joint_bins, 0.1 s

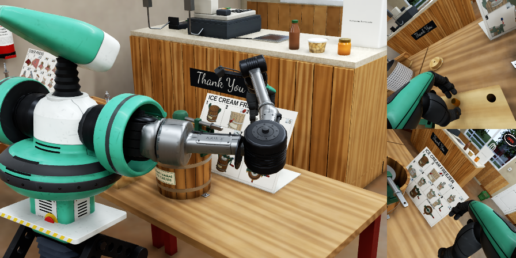R joints 82 76 -56 113 -102 72 -157, 521 -301 333, 5 2 -100, 98 21 5, 71, tips 14 4 124, 24 89 126, 6 90 126, -10 41 67, -21 39 59. L joints 55 71 -68 109 40 -50 62, 524 297 74, 2 -7 -100, -99 -13 -1, 27, tips 15 -26 125, 24 -68 126, 6 -68 126, -10 -40 66, -22 -39 60. Torso joints 230. Base. Camera -757 -897 846, 78 51 -36, 53 -85 -4

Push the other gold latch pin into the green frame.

128 128 128 128 128 128 128 187 128 128 128 128 128 128 128 128 128 128 128 128 128 128 128 128 127 128 127 128 128 128 73 128 128 128 128 128 128 128 128 128 128 128 128 128 128 128 128 128 128 128
